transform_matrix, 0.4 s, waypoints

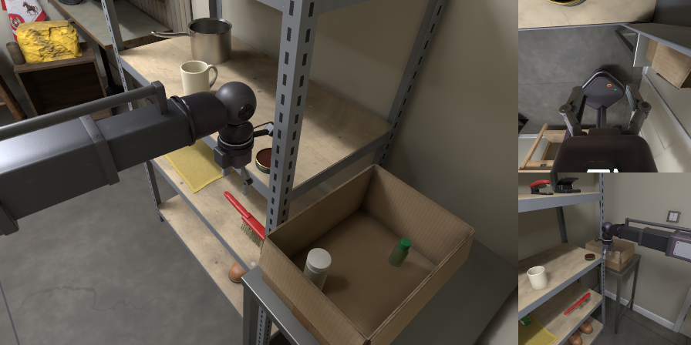R 577 459 189, 0 0 -100, 71 -70 0, 60. Camera 658 -51 711, -5 72 -69, 99 10 4
matrix: 0.705 0.710 -0.002 0.577 0.710 -0.705 -0.001 0.459 -0.002 -0.001 -1.000 0.189; gripper: 0.060

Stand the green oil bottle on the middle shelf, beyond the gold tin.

matrix: 0.704 0.710 -0.002 0.640 0.710 -0.704 -0.004 0.390 -0.005 0.001 -1.000 0.189
